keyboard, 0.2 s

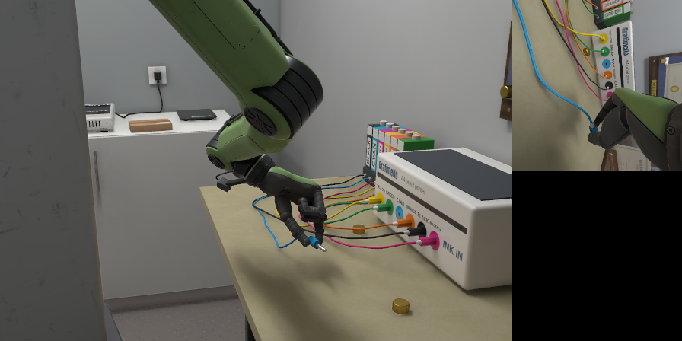R 98 390 909, 30 72 -62, 90 0 44, 4, tips 15 33 124, 16 59 126, 6 44 65, -10 42 58. Base. Camera 461, 0 28 96, 100 1 0

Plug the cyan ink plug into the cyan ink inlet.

> d15 r10 w16 k1 q8 j1 x4
